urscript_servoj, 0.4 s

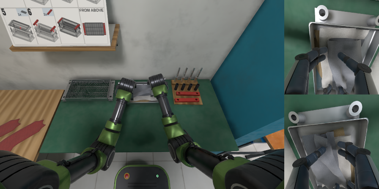R joints -17 19 92 -13 -67 -163, 641 -80 841, 8 0 -100, -100 1 -8, 29, tips 0 -23 145, 12 23 147, -12 23 146. L joints -18 14 98 -14 -69 -162, 610 78 843, 9 0 -100, 100 0 9, 28, tips 0 24 145, 12 -19 146, -12 -22 147. Torso joints 578. Base. Head 0 55. Camera 106 0 1573, 57 0 -82, 0 -100 0
servoj([-0.2936, 0.3234, 1.5973, -0.2284, -1.1674, -2.8363]) # right
rq_move(196) # right
set_thumb([0.000, -0.023, 0.145]) # right
set_index([0.012, 0.023, 0.147]) # right
set_middle([-0.012, 0.023, 0.146]) # right
servoj([-0.3162, 0.2493, 1.7089, -0.2389, -1.2038, -2.8294]) # left
rq_move(199) # left
set_thumb([0.000, 0.024, 0.145]) # left
set_index([0.012, -0.019, 0.146]) # left
set_middle([-0.012, -0.022, 0.147]) # left
set_torso([0.578])
set_base([0.000, 0.000, 0.0000])
set_head([-0.0013, 0.9586])

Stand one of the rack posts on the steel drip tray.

servoj([-0.3025, 0.2950, 1.6471, -0.2242, -1.2159, -2.8359]) # right
rq_move(187) # right
set_thumb([0.000, -0.026, 0.145]) # right
set_index([0.012, 0.025, 0.147]) # right
set_middle([-0.012, 0.025, 0.146]) # right
servoj([-0.3207, 0.2371, 1.7382, -0.2316, -1.2475, -2.8327]) # left
rq_move(187) # left
set_thumb([0.000, 0.026, 0.146]) # left
set_index([0.012, -0.024, 0.146]) # left
set_middle([-0.012, -0.025, 0.147]) # left
set_base([0.000, 0.000, 0.0001])
